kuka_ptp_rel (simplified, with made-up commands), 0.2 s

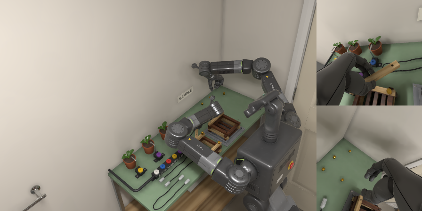R joints 123 31 -121 75 91 -108 124, 536 -322 241, -2 2 -100, -5 -100 -2, 26, tips 15 27 125, 24 67 126, 7 68 126, -10 41 66, -21 39 59. L joints 105 7 -98 103 67 -98 134, 453 -43 157, 12 -16 -98, -82 -58 0, 12, tips 15 -34 125, 24 -61 125, 7 -60 126, -10 -43 56, -22 -42 50. Torso joints 312. Base. Camera -375 939 1391, 59 -51 -63, -71 -70 -10

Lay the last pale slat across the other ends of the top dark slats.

R: PTP_REL {A1 0.06, A2 -0.05, A3 0.01, A4 -0.10, A5 0.02, A6 -0.05, A7 -0.08}
R: GRIP(26.1)
L: PTP_REL {A1 -0.60, A2 -4.98, A3 1.04, A4 -0.70, A5 -1.27, A6 1.65, A7 -2.92}
L: GRIP(0.0)
